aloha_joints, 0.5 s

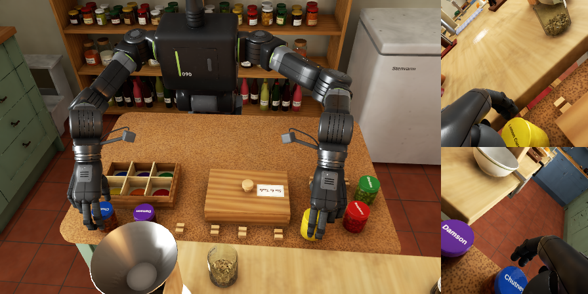R joints 85 18 -46 63 42 -82 23, 714 -148 923, 0 0 -100, 99 10 0, 74, tips 15 2 125, 24 91 125, 6 91 125, -10 40 66, -22 39 60. L joints 94 46 -68 60 74 -67 6, 692 376 921, 0 0 -100, -99 12 0, 73, tips 15 -3 124, 24 -91 125, 6 -91 125, -10 -40 66, -21 -39 60. Torso joints 189. Base. Camera 1209 225 1590, -75 -10 -66, -11 99 -3
[1.643, 0.799, -1.190, 1.052, 1.290, -1.176, 0.104, 0.76, 0.015, -0.003, 0.124, 0.024, -0.091, 0.125, 0.006, -0.091, 0.125, -0.010, -0.040, 0.066, -0.021, -0.039, 0.060, 1.477, 0.306, -0.810, 1.094, 0.726, -1.431, 0.410, 0.77, 0.015, 0.002, 0.125, 0.024, 0.091, 0.125, 0.006, 0.091, 0.125, -0.010, 0.040, 0.066, -0.022, 0.039, 0.060, 0.189, 0.000, 0.000, 0.000]

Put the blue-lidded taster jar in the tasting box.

[1.643, 0.798, -1.190, 1.055, 1.288, -1.178, 0.108, 0.76, 0.015, -0.003, 0.124, 0.024, -0.090, 0.125, 0.006, -0.090, 0.125, -0.010, -0.040, 0.066, -0.021, -0.039, 0.060, 1.476, 0.307, -0.810, 1.097, 0.726, -1.432, 0.410, 0.69, 0.015, 0.005, 0.125, 0.024, 0.086, 0.125, 0.006, 0.086, 0.125, -0.010, 0.040, 0.066, -0.022, 0.039, 0.059, 0.189, 0.000, 0.000, 0.000]
